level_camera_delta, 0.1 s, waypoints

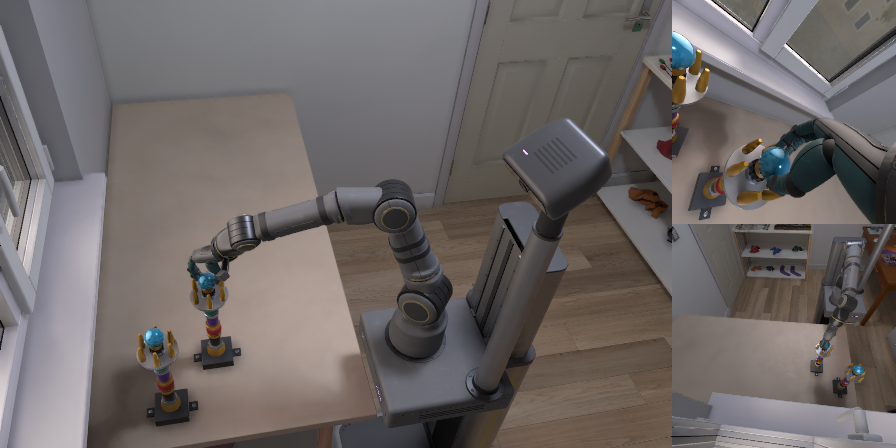R -242 1139 957, 1 100 -1, -90 2 43, 31, tips 8 18 104, 21 62 105, 6 62 105. Base. Camera 1453, 3 70 71, 100 -5 0

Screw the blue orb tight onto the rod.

R500500500502524502484t507517496i498492499m499492497 B500501500
